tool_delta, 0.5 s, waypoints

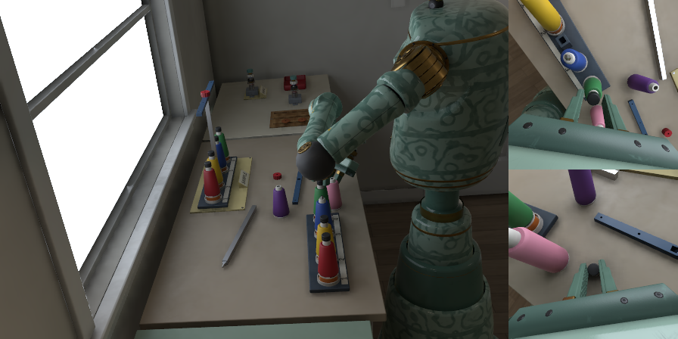R 138 919 1627, -53 77 -36, -57 -1 82, 21. L 107 783 1455, -13 98 -13, -67 1 74, 34. Base. Camera 936, -5 45 89, 99 11 0

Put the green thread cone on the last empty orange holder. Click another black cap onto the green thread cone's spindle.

R500500500500500500492 L505500484500500500500 B500500500
